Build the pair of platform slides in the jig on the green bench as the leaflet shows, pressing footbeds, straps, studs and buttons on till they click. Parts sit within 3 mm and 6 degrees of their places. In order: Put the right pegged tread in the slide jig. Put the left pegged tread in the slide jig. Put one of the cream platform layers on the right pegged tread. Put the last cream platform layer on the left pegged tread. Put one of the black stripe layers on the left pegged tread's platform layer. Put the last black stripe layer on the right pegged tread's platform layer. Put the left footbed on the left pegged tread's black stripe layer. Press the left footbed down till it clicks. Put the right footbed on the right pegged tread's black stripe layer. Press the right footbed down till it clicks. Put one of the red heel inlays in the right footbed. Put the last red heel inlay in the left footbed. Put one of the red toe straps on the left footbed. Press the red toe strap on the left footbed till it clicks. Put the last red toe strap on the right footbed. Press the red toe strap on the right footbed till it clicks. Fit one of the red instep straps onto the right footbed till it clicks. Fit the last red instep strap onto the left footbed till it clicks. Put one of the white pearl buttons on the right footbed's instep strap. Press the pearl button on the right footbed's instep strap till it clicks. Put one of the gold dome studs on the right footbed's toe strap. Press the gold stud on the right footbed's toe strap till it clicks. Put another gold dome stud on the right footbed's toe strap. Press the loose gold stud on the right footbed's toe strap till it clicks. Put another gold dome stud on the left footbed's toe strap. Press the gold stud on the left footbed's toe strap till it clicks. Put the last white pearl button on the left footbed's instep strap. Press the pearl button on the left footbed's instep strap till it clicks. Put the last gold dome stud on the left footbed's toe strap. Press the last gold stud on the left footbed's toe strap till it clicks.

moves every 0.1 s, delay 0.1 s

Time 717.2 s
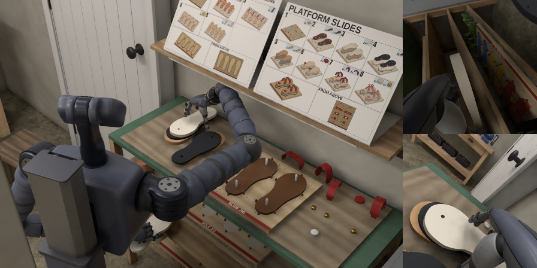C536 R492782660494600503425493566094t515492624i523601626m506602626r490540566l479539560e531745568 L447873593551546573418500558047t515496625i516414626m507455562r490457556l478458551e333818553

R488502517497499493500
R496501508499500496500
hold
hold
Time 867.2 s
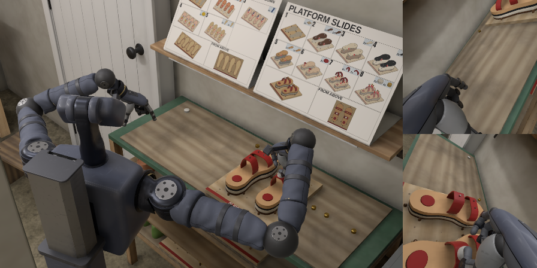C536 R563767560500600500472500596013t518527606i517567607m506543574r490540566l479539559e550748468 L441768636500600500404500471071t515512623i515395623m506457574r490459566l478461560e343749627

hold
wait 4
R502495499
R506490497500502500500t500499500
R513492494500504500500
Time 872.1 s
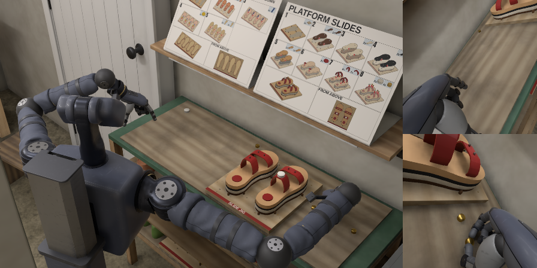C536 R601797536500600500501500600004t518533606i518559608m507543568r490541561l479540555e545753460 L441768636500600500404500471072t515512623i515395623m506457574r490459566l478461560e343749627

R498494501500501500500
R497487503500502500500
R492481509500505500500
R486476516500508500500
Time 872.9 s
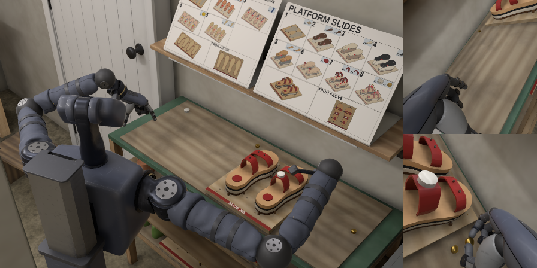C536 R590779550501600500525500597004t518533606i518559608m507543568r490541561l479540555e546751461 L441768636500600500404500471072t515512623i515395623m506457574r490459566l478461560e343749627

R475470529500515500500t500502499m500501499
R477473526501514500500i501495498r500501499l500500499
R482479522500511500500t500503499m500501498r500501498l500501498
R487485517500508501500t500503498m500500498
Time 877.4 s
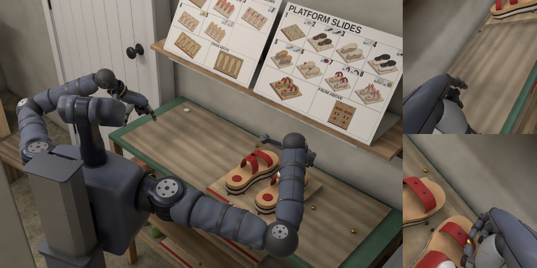C536 R578774565501600500548500588004t518533607i518559608m507544567r490542559l478540554e550747468 L441768636500600500404500471072t515512623i515395623m506457574r490459566l478461560e343749627

hold
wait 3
Rt499501499i500498499
R500499500t500501500i500499500
Rt500499500i500501500
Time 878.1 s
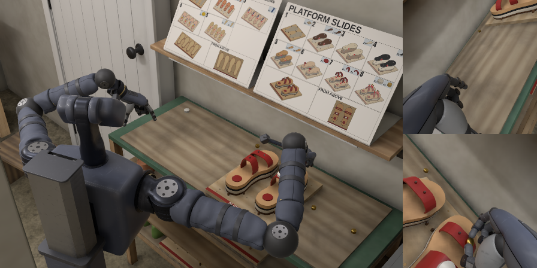C536 R578774565501600500548500588004t517533607i518559608m507544567r490542559l478540554e550747468 L441768636500600500404500471072t515512623i515395623m506457574r490459566l478461560e343749627

R500499500t501497501i500502500
R500497500
R500495501t500499500i500503500m500500503r500500502l500500502
R502496505m500499505r500498503l500500503
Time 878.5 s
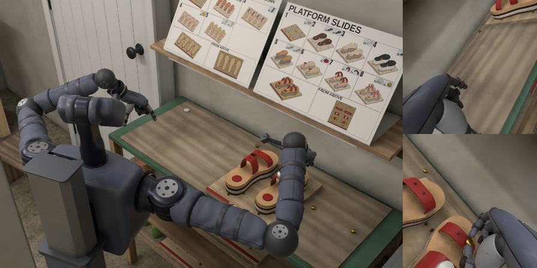C536 R578772565501600500548500588008t518530607i518561608m507544568r490542560l478540554e550747468 L441768636500600500404500471072t515512623i515395623m506457574r490459566l478461560e343749627

R504498509m500499505r500498504l500500503
R504500508t500501499m500500504r500498503
R503502505r500500502l500500502
R501504502r500500502
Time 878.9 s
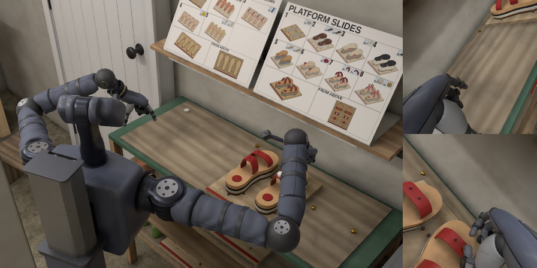C536 R579772568500600500548500588007t518531606i518563608m507544574r490540564l478540557e551746471 L441768636500600500404500471072t515512623i515395623m506457574r490459566l478461560e343749627

R500506500
R500508500r500500502l501499501
R500511500l501499501
R501514500
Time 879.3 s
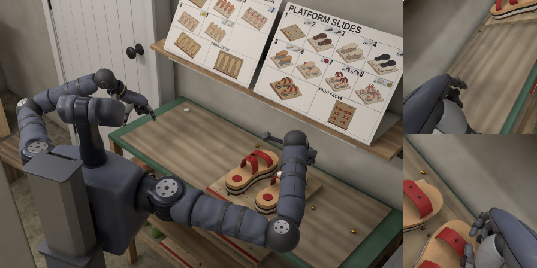C536 R579774568501600500548499588006t517532604i518563608m507544574r490540566l479539559e551746471 L440768636500600500404500471072t515512623i515395623m506457574r490459566l478461560e343749627

R501517501t500499503
R502516501
Rt500497505
R503509503t501496506
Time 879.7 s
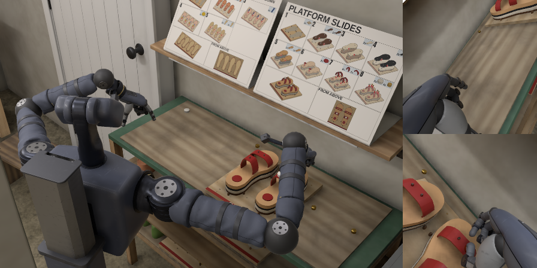C536 R579775567501600501548499588004t517534602i518563608m507544574r490540566l479539559e551746470 L440768636501600500404501471072t515512623i515395623m506457574r490459566l478461560e343749627

R503503503 L503501502
R502498502t501495506
R502495500t501496506
R501496499
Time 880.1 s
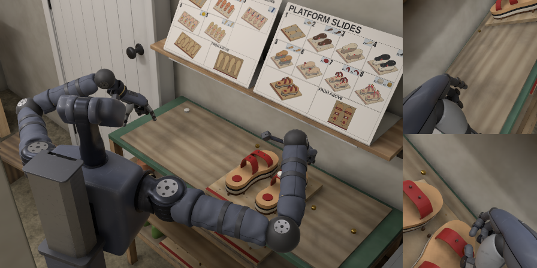C536 R579773568500600500548500588008t518530608i518563608m507544574r490540566l479539559e552746472 L441768636500600500404500471072t515512623i515395623m506457574r490459566l478461560e343749627

hold
Rt500499501
R500500500t500499499
Rt500500499
Rt500500498
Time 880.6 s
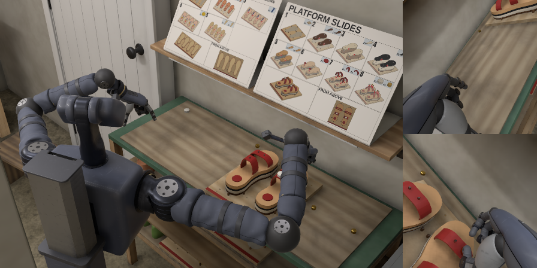C536 R579772568501600500548500588009t518529609i518563608m507544574r490540566l479539559e551746471 L441768636500600500404500471072t515512623i515395623m506457574r490459566l478461560e343749627

Rt500502498
Rt500502498
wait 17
R500499500
R502496497501502500500
R505494492502504501500t499496499i499504500
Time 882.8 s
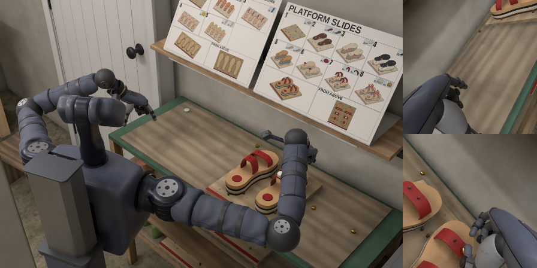C536 R580772568501600500549499587007t518531607i518563608m507544574r490540566l479539559e551746471 L441768636500600500404500471072t515512623i515395623m506457574r490459566l478461560e343749627

R511497482504506502500
R516504474505509503500i499504500
R518516466504512505500
R518526463503512507500
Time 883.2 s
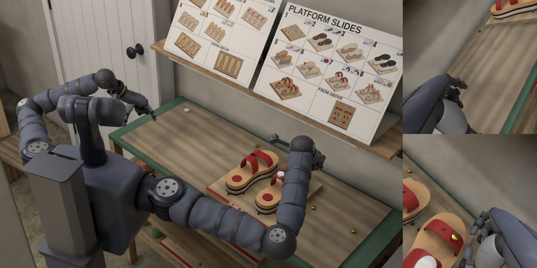C536 R586774557496600507560497580013t517527606i517567608m507544574r490540566l479539559e546748462 L441768636500600500404500471072t515512623i515395623m506457574r490459566l478461560e343749627

R516529465503511507500
R512528470503510506500e483508478
R508523479502507504500 L500500500
R505517488501504502500
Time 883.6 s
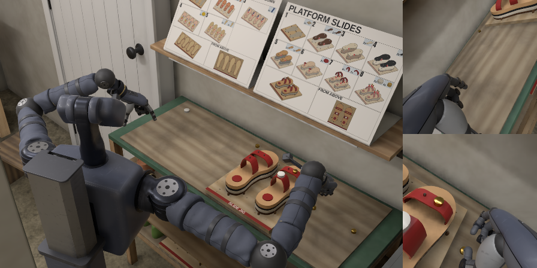C536 R591785545489599512571500571014t517527606i517567608m507544574r490540566l479539559e540751453 L441768636500600500404500471072t515512623i515395623m506457574r490459566l478461560e343749627

R502510495
hold
hold
hold
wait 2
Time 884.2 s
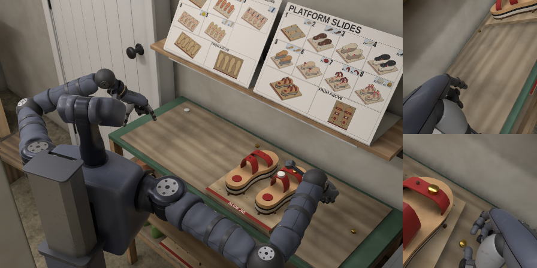C536 R591788543488599512572500570014t517527606i517567608m507544574r490540566l479539559e539751452 L441768636500600500404500471072t515512623i515395623m506457574r490459566l478461560e343749627

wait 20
R501501502
R501503503
R501506504
R501509503
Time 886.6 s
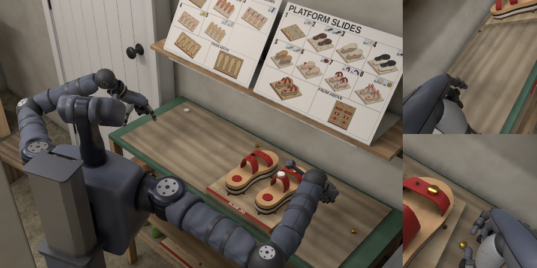C536 R592789545488599512572500570014t517527606i517567608m507544574r490540566l479539559e540751453 L441768636500600500404500471072t515512623i515395623m506457574r490459566l478461560e343749627

R501512502
R500513501
R500513500
R500511500t501504500i501496500
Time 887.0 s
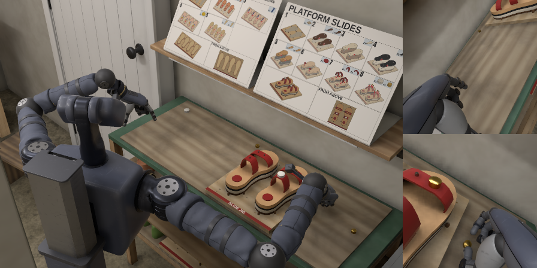C536 R592795545488599512572500570014t517527606i517567608m507544574r490540566l479539559e540750453 L441768636500600500404500471072t515512623i515395623m506457574r490459566l478461560e343749627

R500509499i501495500
R500506499t500504500i500495500
Ri500495500
Rt500502500i501495500
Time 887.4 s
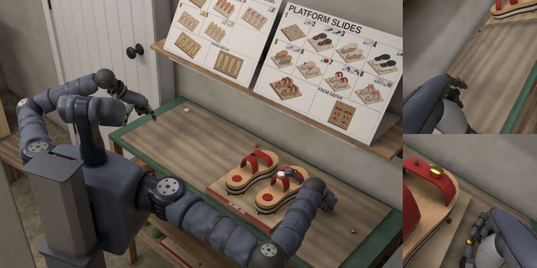C536 R592798545488599512572500570007t517531606i518562608m507544574r490540566l479539559e540750453 L441768636500600500404500471072t515512623i515395623m506457574r490459566l478461560e343749627

Ri501495500
Ri500499499
Rt500500499i500498498m500500499r500500499
Rt500501499m500500497r500500497l500500498
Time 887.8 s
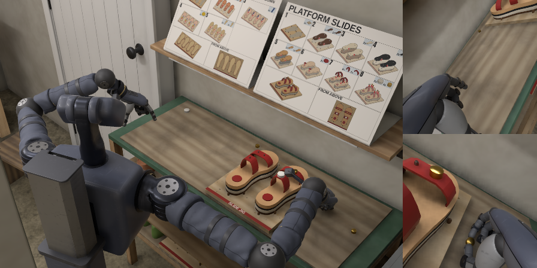C536 R592797545488599512572500570005t518532606i518559608m507544574r490540566l479539559e540750453 L441768636500600500404500471072t515512623i515395623m506457574r490459566l478461560e343749627

Rt500502499i500497499
Rm500500497r500500497l501500497
Rm500500497r500500497
Rl500501498
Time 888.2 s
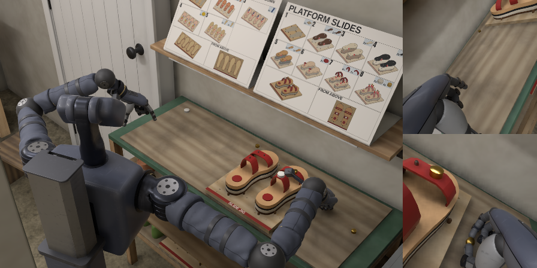C536 R592797545488599512572500570004t518533606i518559608m507544570r491540563l479539556e540750453 L441768636500600500404500471072t515512623i515395623m506457574r490459566l478461560e343749627

Rr499501498
hold
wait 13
R499492502
R497483504501502500500
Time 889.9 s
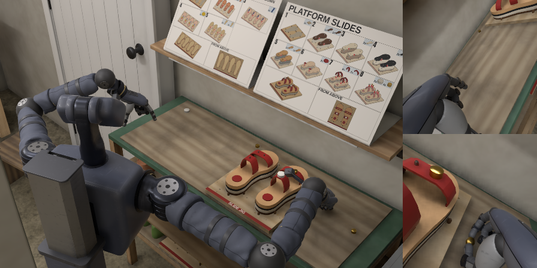C536 R592796545488599512572500569004t518533606i518559608m507544569r490541561l478540555e540750453 L441768636500600500404500471072t515512623i515395623m506457574r490459566l478461560e343749627

R494473510501505500500e503503504
R492466515501508500500
R488459521501511499500
R485456525501513499500
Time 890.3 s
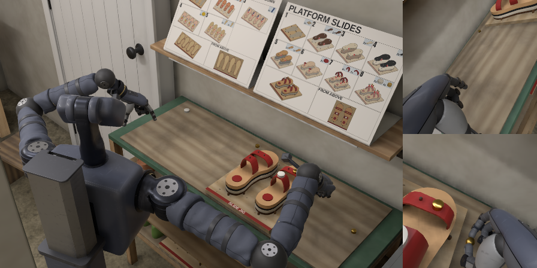C536 R589782552490598515579498561004t518533606i518559608m507544569r490541561l478540555e542750456 L441768636500600500404500471072t515512623i515395623m506457574r490459566l478461560e343749627

R483460527501513499500
R482467527501513499500i501496498m500500499r500501499l500500499
R478476523502512498500t500502499i501495498m500500498
R475484519502511497500t500503499r500501498l500501498
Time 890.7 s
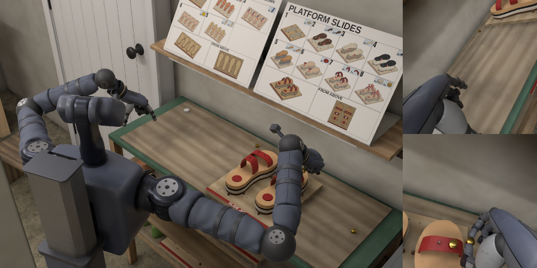C536 R581767563496598519590495544004t518533606i518559608m507544568r490541560l478540555e549747466 L441768636500600500404500471072t515512623i515395623m506457574r490459566l478461560e343749627

R477491516499511500500m500500498r500501498
R483496514497511504500t500503498i501495498m500500498
R490503510497509504500l501500499
R496507506498505503500
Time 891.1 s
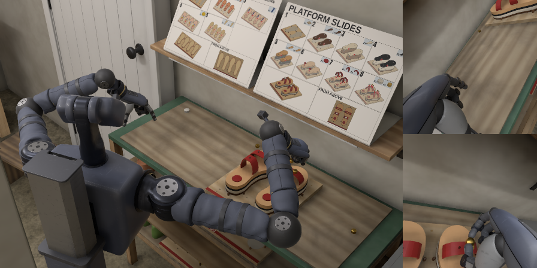C536 R573766569497598517596498530004t518533606i518559609m507544565r490542558l478541553e553744476 L441768636500600500404500471072t515512623i515395623m506457574r490459566l478461560e343749627

R498505502499502502500t499501499i500496498l501500500
Rm500500502r500500501l500500501
hold
Rr500499502l500499501
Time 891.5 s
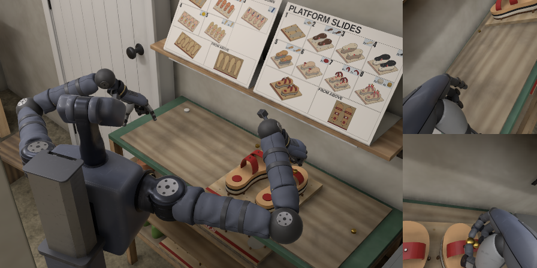C536 R573767569495599516596500528004t517533606i518559609m507544567r490542559l478541553e554744477 L441768636500600500404500471072t515512623i515395623m506457574r490459566l478461560e343749627

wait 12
R500500500
hold
hold
hold
hold
hold
hold
hold
hold
hold
R500501500
R500506500
R500511500
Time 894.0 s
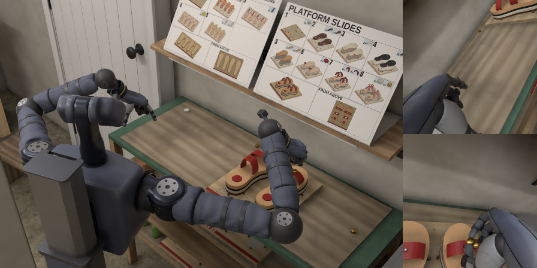C536 R573767569495599516596500528004t517533606i518559609m507544567r490541560l478540554e554744476 L441768636500600500404500471072t515512623i515395623m506457574r490459566l478461560e343749627

R500512500
R500509500
R500506500
R500505499
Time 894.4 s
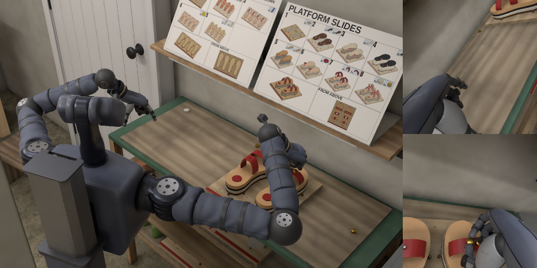C536 R573772569495599516596500528004t517533606i518559609m507544567r490541560l478540554e553745475 L441768636500600500404500471072t515512623i515395623m506457574r490459566l478461560e343749627

R500504499
R500503500
R500502500
R500502500
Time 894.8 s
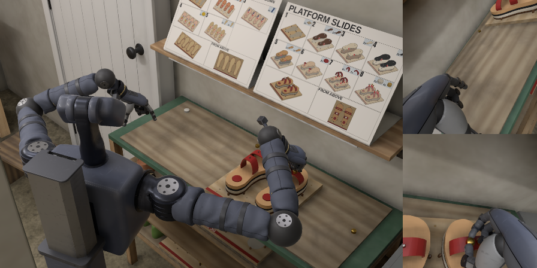C536 R573774569495599516596500528004t517533606i518559609m507544567r490541560l478540554e553745475 L441768636500600500404500471072t515512623i515395623m506457574r490459566l478461560e343749627

hold
hold
hold
hold
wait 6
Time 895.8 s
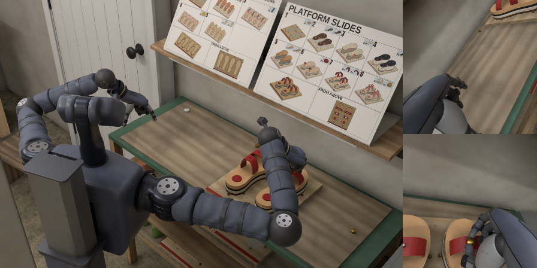C536 R573774569495599516596500528004t517533606i518559609m507544567r490541560l478540554e553745475 L441768636500600500404500471072t515512623i515395623m506457574r490459566l478461560e343749627

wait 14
R500499500t501501500i501498499m500500501
Rt500501500i500499500m500500501
Rt500499500i500501500m500500499
R500499500t499497501i499503500m500500499
R500497500t500497501
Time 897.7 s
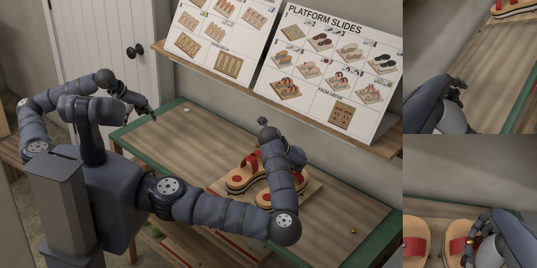C536 R573774569495599516596500528005t517532607i518560609m507544567r490541560l478540554e553745475 L441768636500600500404500471072t515512623i515395623m506457574r490459566l478461560e343749627

R500495500t500499500i500503500m500500501r500500501l500500501
R504495503i500502499m500500504r500500502l500500502
R508497505499500500500t500501499i500501499m500500506r500500503
R508499504495500499500r500500503l500500502
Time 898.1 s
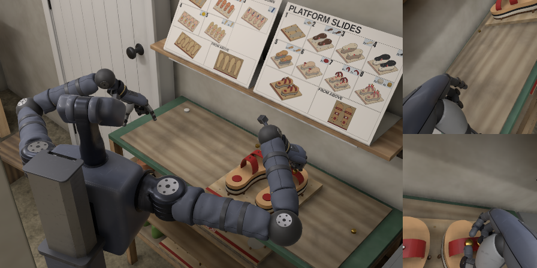C536 R574772570495599516596500528008t517530607i518563608m507544569r490541562l478540555e554744477 L441768636500600500404500471072t515512623i515395623m506457574r490459566l478461560e343749627

R506500502491500497500m499500504
R503499500490500496500r500500502l500500502
R502499499490500497500r500500502
R501501500494500498500
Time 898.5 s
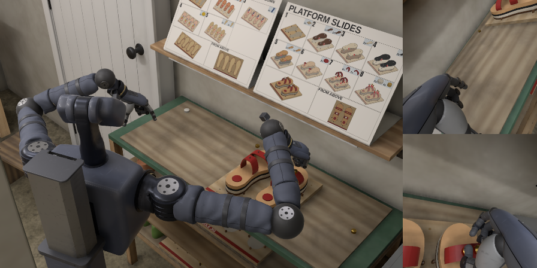C536 R576772570499600504596500528008t517531606i518563608m506544574r490541564l478540558e556743483 L441768636500600500404500471072t515512623i515395623m506457574r490459566l478461560e343749627

R500503500r500499501l501500501
R499504500499500500500
R500506499
R500508500l500499501
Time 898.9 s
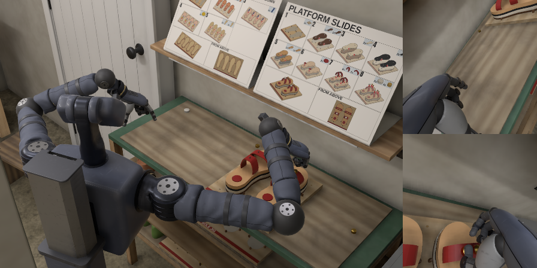C536 R577773570500600500596500528008t517531606i518563608m506544574r490540566l479540559e556743484 L441768636500600500404500471072t515512623i515395623m506457574r490459566l478461560e343749627

R500511500
R501515500t501500501
R502517499
R503516500
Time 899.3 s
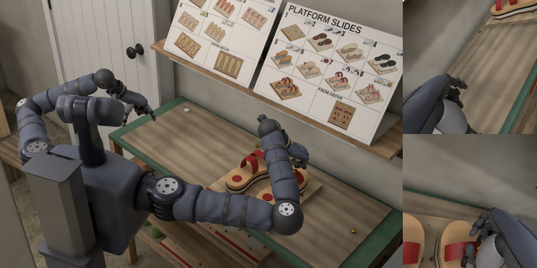C536 R576774570500600500596500528005t516533603i518563608m506544574r490540566l478539560e556744483 L440768636501600500404501471072t515512623i515395623m506457574r490459566l478461560e343749627

Rt502497505
R505509500t502496506
R505503500t503496507
R504498501t502495507
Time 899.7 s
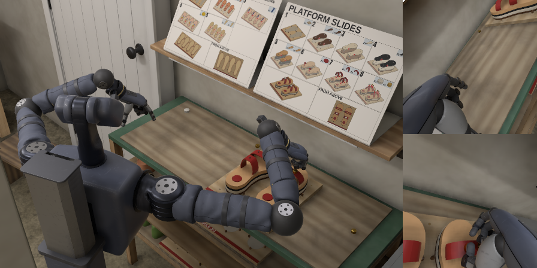C536 R576774570500600500596500528006t517533603i518563608m506544574r490540566l478539560e556744484 L440768636500600500404500471072t515512623i515395623m506457574r490459566l478461560e343749627

R502495500t502496506
R500496500
hold
Rt500499501
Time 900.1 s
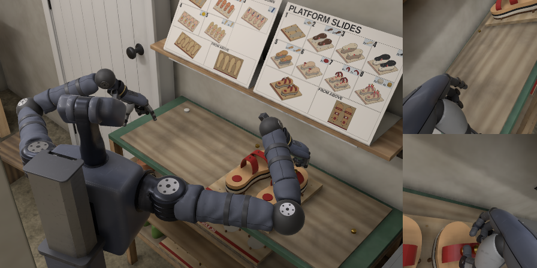C536 R577772570500600499596501528009t519529610i518563608m506544574r490540566l478539560e556743484 L441768636500600500404500471072t515512623i515395623m506457574r490459566l478461560e343749627

R500500500t499500500
Rt499501498
Rt499502497
Rt499502497
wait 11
